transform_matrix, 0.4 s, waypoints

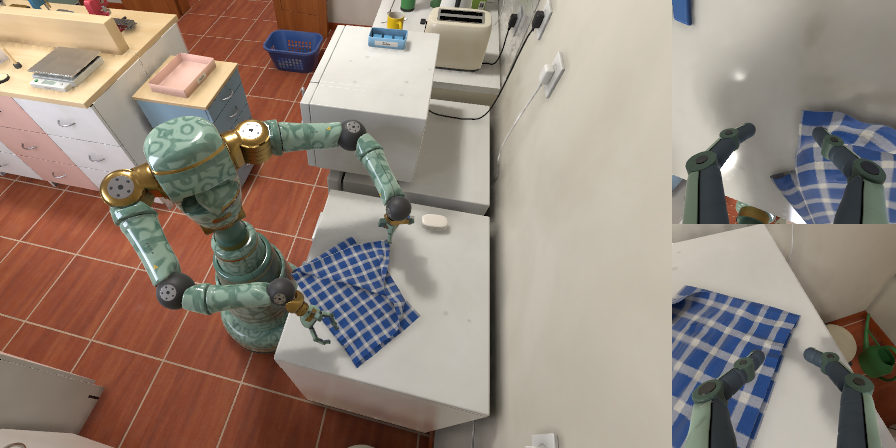R 538 113 923, 69 37 -62, 47 -88 0, 28, tips 0 -19 97, 0 19 97. L 351 418 891, -19 1 -98, 87 -47 -17, 41, tips 0 26 96, 0 -25 97. Camera 770 20 1784, -49 26 -83, 51 86 -3
right matrix: 0.545 0.470 0.694 0.538 0.289 -0.883 0.370 0.113 0.787 -0.001 -0.617 0.923; gripper: 0.028; thumb: 0.000 -0.019 0.097; index: 0.000 0.019 0.097
left matrix: 0.460 0.867 -0.193 0.351 0.884 -0.468 0.006 0.418 -0.085 -0.173 -0.981 0.891; gripper: 0.041; thumb: 0.000 0.026 0.096; index: 0.000 -0.025 0.097

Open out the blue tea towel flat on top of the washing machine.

right matrix: 0.543 0.461 0.702 0.546 0.288 -0.887 0.360 0.146 0.789 0.007 -0.614 0.902; index: 0.000 0.020 0.096
left matrix: 0.444 0.891 -0.093 0.356 0.880 -0.453 -0.141 0.414 -0.167 -0.019 -0.986 0.901; thumb: 0.000 0.027 0.097
